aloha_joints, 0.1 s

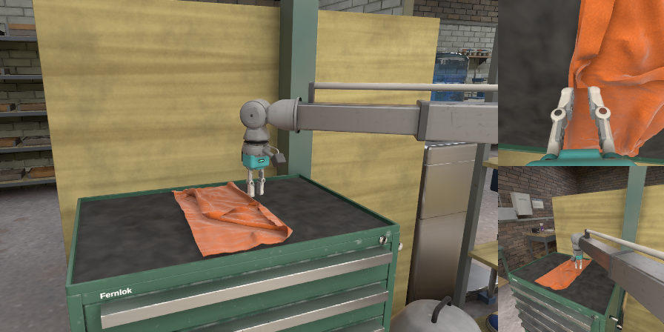R joints -39 232 235 0 -90 36, 792 591 1007, 0 0 -100, -4 100 0, 16. Torso joints 703. Camera 56 1113 1306, 80 -55 -25, -56 -83 0
[-0.672, 0.232, 0.235, 0.001, -1.565, 0.636, 0.23, 0.703]

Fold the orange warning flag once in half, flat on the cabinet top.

[-0.672, 0.232, 0.236, 0.000, -1.566, 0.635, 0.23, 0.689]
